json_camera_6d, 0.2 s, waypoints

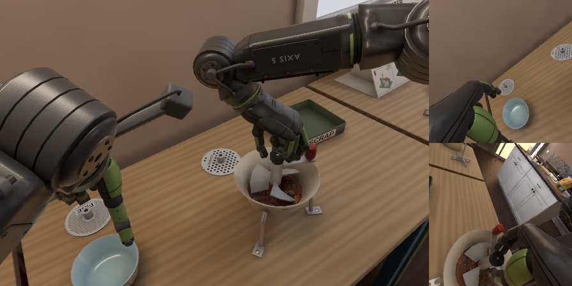R 122 19 589, 7 77 63, 98 6 -17, 32, tips 15 23 125, 24 70 126, 6 71 125, -10 40 66, -21 39 59. L -140 85 405, 8 78 62, 55 49 -68, 96, tips 15 12 123, 23 -106 124, 6 -106 125, -10 -40 66, -21 -39 60. Base. Camera 590, -7 -78 -62
{"right": {"position": [0.122, 0.019, 0.589], "rotation": [0.170, -0.634, 0.754, 0.983, 0.058, -0.173], "gripper": 0.032, "thumb": [0.015, 0.023, 0.125], "index": [0.024, 0.070, 0.126], "middle": [0.006, 0.071, 0.125], "ring": [-0.010, 0.040, 0.066], "little": [-0.021, 0.039, 0.059]}, "left": {"position": [-0.140, 0.085, 0.405], "rotation": [0.830, -0.396, 0.392, 0.552, 0.488, -0.676], "gripper": 0.096, "thumb": [0.015, 0.012, 0.123], "index": [0.023, -0.106, 0.124], "middle": [0.006, -0.106, 0.125], "ring": [-0.010, -0.040, 0.066], "little": [-0.021, -0.039, 0.060]}, "base": [0.000, 0.000, 0.000]}

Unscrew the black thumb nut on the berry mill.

{"right": {"position": [0.122, 0.019, 0.590], "rotation": [0.163, -0.633, 0.757, 0.985, 0.054, -0.167], "gripper": 0.029, "thumb": [0.015, 0.026, 0.125], "index": [0.024, 0.065, 0.125], "middle": [0.006, 0.066, 0.125], "ring": [-0.010, 0.041, 0.066], "little": [-0.021, 0.039, 0.059]}, "left": {"position": [-0.140, 0.085, 0.405], "rotation": [0.830, -0.395, 0.393, 0.552, 0.488, -0.676], "gripper": 0.096, "thumb": [0.015, 0.012, 0.123], "index": [0.023, -0.106, 0.124], "middle": [0.006, -0.106, 0.125], "ring": [-0.010, -0.041, 0.066], "little": [-0.021, -0.039, 0.060]}, "base": [0.000, 0.000, 0.000]}
